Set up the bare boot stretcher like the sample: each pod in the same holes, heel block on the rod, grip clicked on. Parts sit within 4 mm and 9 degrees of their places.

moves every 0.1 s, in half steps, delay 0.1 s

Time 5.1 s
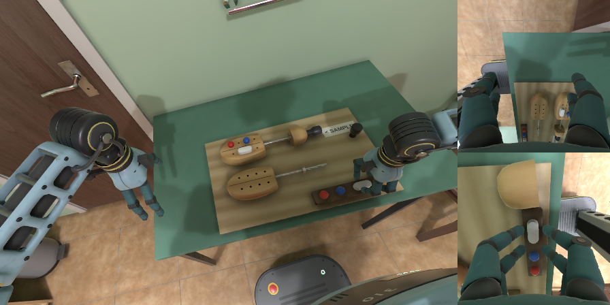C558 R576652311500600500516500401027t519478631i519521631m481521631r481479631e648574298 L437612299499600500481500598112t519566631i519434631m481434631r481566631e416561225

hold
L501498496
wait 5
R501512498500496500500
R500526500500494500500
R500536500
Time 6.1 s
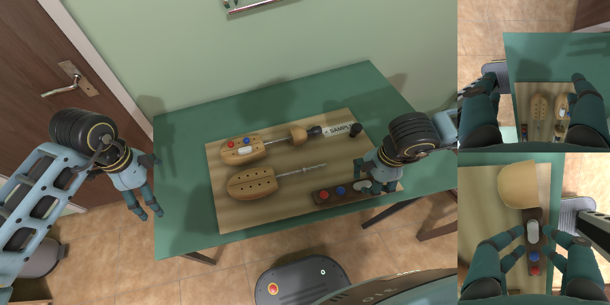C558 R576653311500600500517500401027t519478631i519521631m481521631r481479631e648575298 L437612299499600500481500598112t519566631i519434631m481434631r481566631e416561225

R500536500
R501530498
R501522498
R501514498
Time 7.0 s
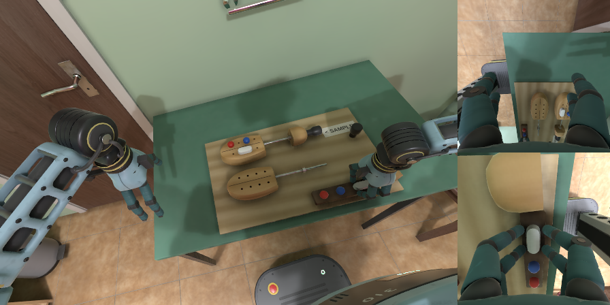C558 R576660311500600500519500402027t519478631i519521631m481521631r481479631e647577300 L437612299499600500481500598112t519566631i519434631m481434631r481566631e416561225

Ri500496500m500496500r500504500
Rt500501500i500496500m500496500r500504500
Rt500500499i500496500m500501500r500499500
R503502499t500503499i500497499m500497499r500503499
Rt500506498i500493497m500492497r500508497
Rt500509497i500489496m500489496r500513496
R503500499
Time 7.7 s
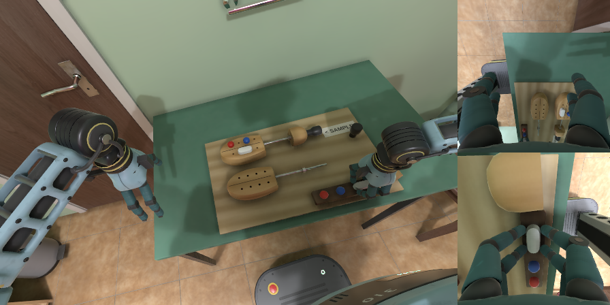C558 R576660311500600500519500402021t519481631i519518631m481518631r481481631e647577300 L437612299499600500481500598112t519566631i519434631m481434631r481566631e416561225

R503496499
R503490499
R503478499
R498470499t500504500i500493498m500494499r500506498
R479456500t500504499i500492497m500494498r500506498
R454448500t500503499i500494498m500495498r500505498
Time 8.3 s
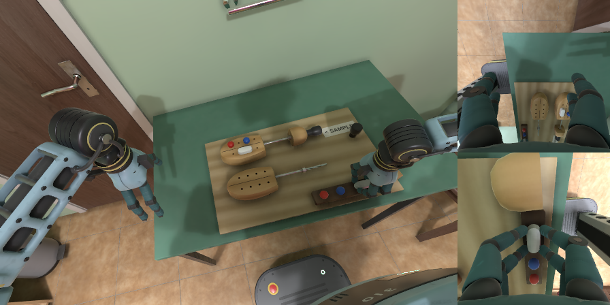C558 R576657311500600500519500402016t519484630i519516630m481515630r481484630e647576299 L437612299499600500481500598112t519566631i519434631m481434631r481566631e416561225

R410454501m500495498e424478569
R371464504
R341474505
R325480502
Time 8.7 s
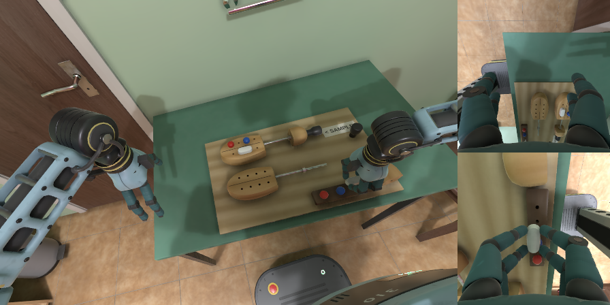C558 R565650312500600500519500402017t519484630i519516630m481515630r481484630e638573307 L438612299499600500481500598112t519566631i519434631m481434631r481566631e416561225

R320480501t500505499i500492497m500494498r500507498
R320482501i500491497m500492498r500508498
R320480501t500506498m500492497r500509497
R321482503e326502509
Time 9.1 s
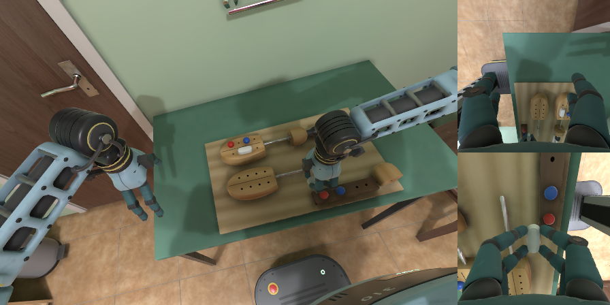C558 R538647313501600500519500402016t519484630i519516630m481515630r481484630e611574319 L437612299499600500481500598112t519566631i519434631m481434631r481566631e416561225

R324482502e331502492
R334486501i500490496e346506477
R368498501
R408514501
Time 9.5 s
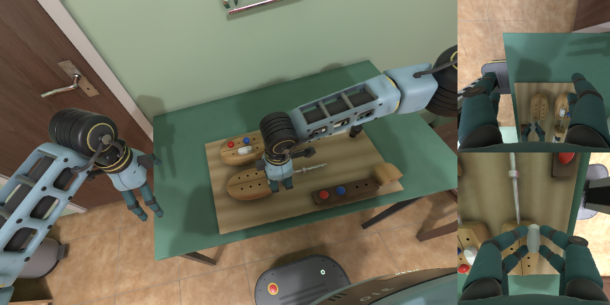C558 R510645313501600499519499402016t519484630i519516630m481515630r481484630e585574319 L437612299499600500481500598112t519566631i519434631m481434631r481566631e416561225

R449524501
R479522502
hold
Rt500503499i500494498m500496499r500505498
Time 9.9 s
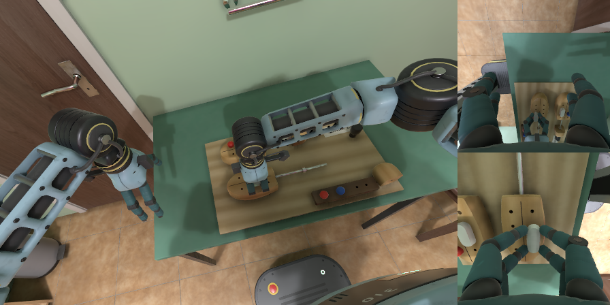C558 R498647313500600500519500402016t519484630i519516630m481515630r481484630e573577316 L437612299499600500481500598112t519566631i519434631m481434631r481566631e416560225

hold
hold
R503500499t500504499
hold
